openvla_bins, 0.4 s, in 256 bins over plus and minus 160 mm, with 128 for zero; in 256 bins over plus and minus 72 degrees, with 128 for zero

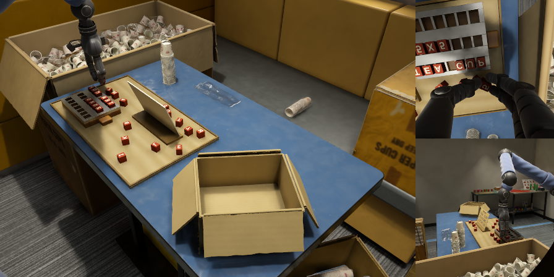R -416 -238 1361, 2 76 65, -49 -56 66, 10, tips 0 -17 176, 15 11 175, -15 20 179. Base. Camera 1492, 0 -78 -62

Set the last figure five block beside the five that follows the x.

109 149 88 130 169 160 1 128 128 128 128 128 128 128 128 128 128 128 128
